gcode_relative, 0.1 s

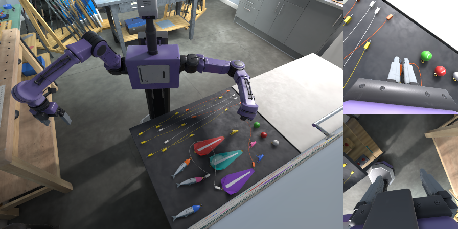R 488 -468 273, 0 0 -100, 0 -100 0, 94. L 378 573 98, -41 34 -85, 65 76 0, 11. Base. Camera 955 64 934, -59 4 -81, 6 100 1

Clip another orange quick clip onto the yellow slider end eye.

T2 G91 G1 X12.0 Y-11.1 Z-0.4 A-0.3 B0.2 C0.3 S0.0
